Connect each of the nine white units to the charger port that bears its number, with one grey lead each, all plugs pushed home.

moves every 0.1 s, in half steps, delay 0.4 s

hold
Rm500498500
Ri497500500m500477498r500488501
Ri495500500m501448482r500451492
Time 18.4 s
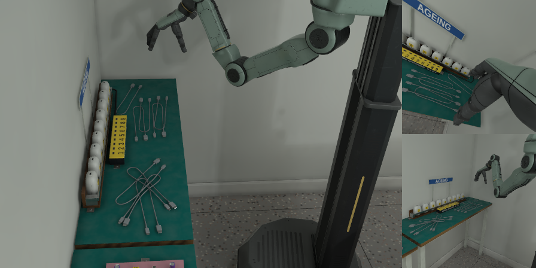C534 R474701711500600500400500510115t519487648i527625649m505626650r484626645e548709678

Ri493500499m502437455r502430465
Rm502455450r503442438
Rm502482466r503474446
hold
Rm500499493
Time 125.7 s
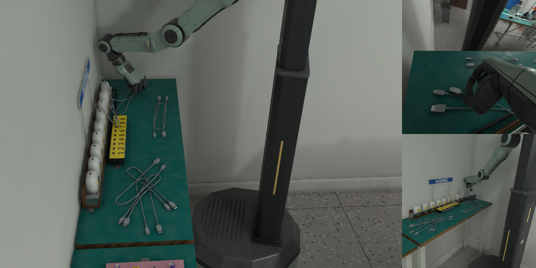C534 R437769743501595530584516448000t522547628i527560630m508554576r487551568e483683708

hold
Rt501505498i501497498m500501498r500501498
R498498500t501501499i500501500m500501499r500501499
R487490508505500507500m500499502r500499502
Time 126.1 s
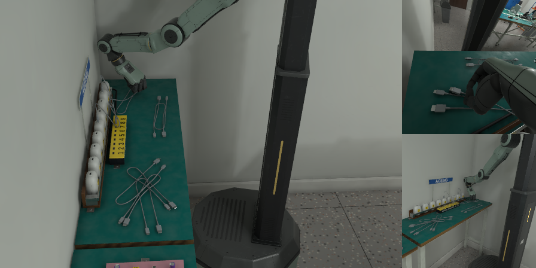C534 R437769743501595530584516448000t522547628i525560630m508554576r487551567e483683708

R474478514508502517500t500500499m500499505r500498504
R461468509510504527500t500500499m500499505r500498504
R450460501511506533500m500499504r500499503
R446456491511508537500r500500502
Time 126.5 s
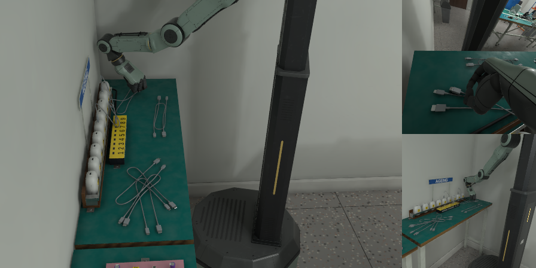C534 R435768744499595531584518448000t522547628i525562631m508554575r487552567e484684708

R444454475508510541500t501501500m500500502r500500502
R444452457504512546500t501502500
R447448439499514549500
R451444424493514549500
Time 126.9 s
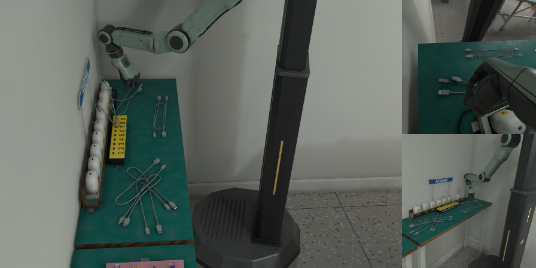C534 R424760745478589539574541447000t522546628i525562630m508552581r487550571e490690705

R460440415488512546500i500498499
R467440410484510545500
R475442407479508541500
R485440405477506538500
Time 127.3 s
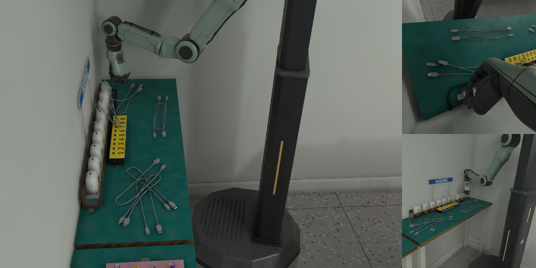C534 R410745730450575542545565438000t522547628i525562630m508553582r487550573e500698698

R493440404476504534500t501504498i501494497
R499440403474504532500t501508497i502491496m500500499r500500499
R505438406472502530500t501509496i502490495m500500497r500501497
R513438405469500526500t501507497i501495497m500500496
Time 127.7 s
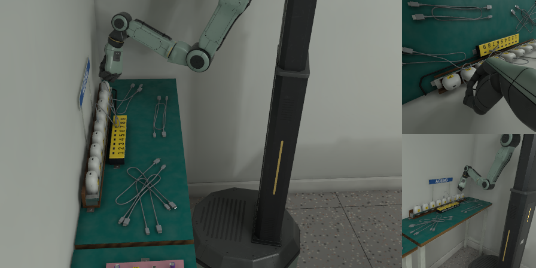C534 R404731709431563536520564426000t522547628i525562630m508553582r487550573e511703691

R519438406467498525500t500502499i499500499r500501497
R524438410467498523500t501500499i500502500m500501498
R530438411467496521500m500500501r500500501
R534438412466494519500m500500503r500499503
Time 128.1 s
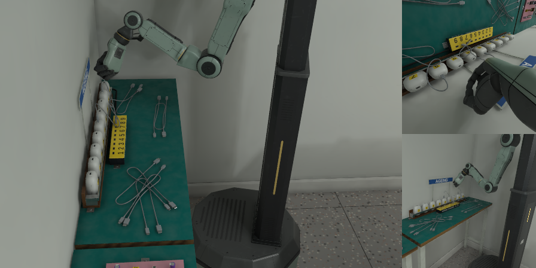C534 R406716687419554525506550413000t522547628i526560630m508553578r487551570e521707687

R539438414466492517500
R543438417464492517500t500502499i500498499m500500503r500499502
R548438421464492517500t501505498i501495497m500500501
R550438424464490517500t501507497i501494496m500500498r500501498
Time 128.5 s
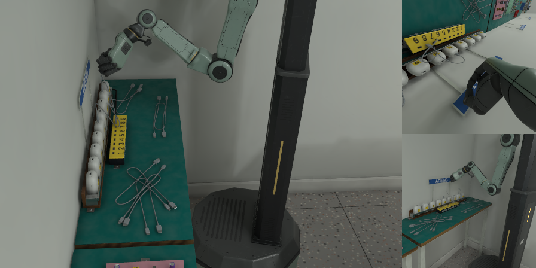C534 R413701666411545510503527404000t522546628i526563630m508553580r487550571e531709684

R538456440470492516500t500502499i500499499m500500496r500501497
R521480463478494515500t500501500i499500500
R508494483487496512500t500499500m500500501r500500501
Rt501500500r500499502
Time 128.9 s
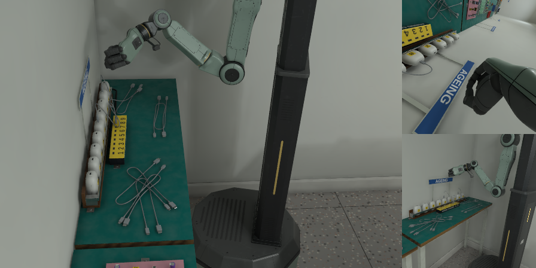C534 R422688650407536496506504400000t522547627i527562630m508553581r487550572e543710683

Rm500500503r500499502
Rt500501500r500499502
Rm500500502
R500504500
